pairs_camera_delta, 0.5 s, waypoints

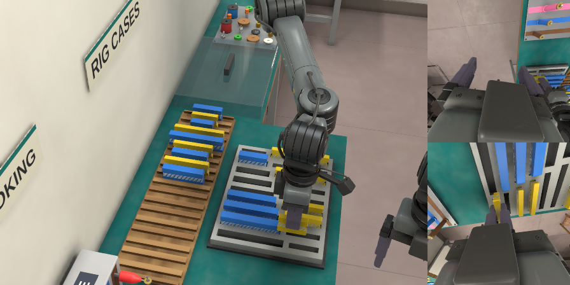R 163 157 1146, -1 76 65, 22 -63 74, 11. L 314 200 887, -1 76 65, -88 -31 36, 94. Base. Camera 953, 1 -76 -65

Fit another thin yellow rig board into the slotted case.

R: position x=+25 y=+33 z=+5 rotation rx=-0.1 ry=+0.1 rz=-0.1 grip=-11 | L: position x=+0 y=+0 z=+0 rotation rx=+0.1 ry=+0.0 rz=+0.0 | base forward=+0 left=+0 turn_left=+0.0
